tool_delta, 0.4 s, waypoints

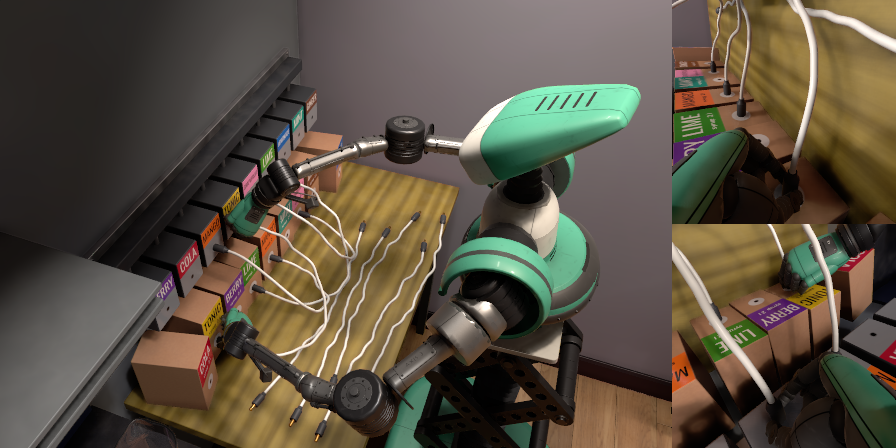R -234 993 1086, -50 55 66, -35 57 -74, 7, tips 17 33 124, 18 63 126, 7 45 62, -10 44 56, -22 42 51. L -273 1203 888, -69 69 20, -45 -20 -87, 1, tips 21 -38 122, 15 -63 126, 7 -46 63, -10 -44 56, -22 -42 51. Base. Camera 1264, 0 68 73, 100 0 0

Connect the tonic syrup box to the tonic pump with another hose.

R495501495500500500510t499492500i497508500m499498508r500496506l500499504 L500501501500500499499t500467481i510544475m500500499r500500500l500500500 B499500500
